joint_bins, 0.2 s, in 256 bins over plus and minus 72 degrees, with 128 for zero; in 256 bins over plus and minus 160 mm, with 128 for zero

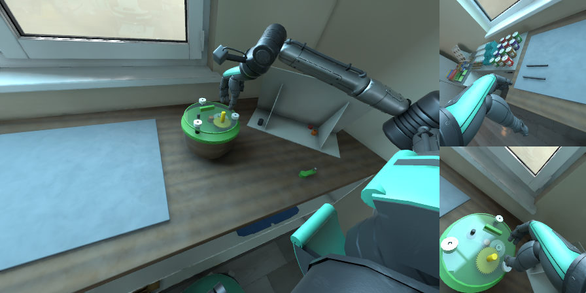R joints 103 84 -81 116 68 -72 47, 526 -367 186, 3 0 -100, 98 -22 3, 32, tips 14 23 124, 24 70 126, 6 70 125, -10 40 66, -21 39 60. L joints 12 54 38 135 49 -115 38, 389 428 212, 0 0 -100, -86 -51 0, 96, tips 15 12 123, 21 -106 124, 4 -106 125, -13 -107 122, -28 -104 102. Torso joints 181. Base. Head -35 35. Camera 160 -50 449, 54 -47 -70, -56 -82 12

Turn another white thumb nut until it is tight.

127 128 129 123 137 134 110 85 128 128 128 128 128 128 128 128 128 128 128 128 128 128 128 128 128 128 128 128 128 128 255 128 128 128 128 128 128 128 128 128 128 128 128 128 128 128 128 128 128 128 128 128
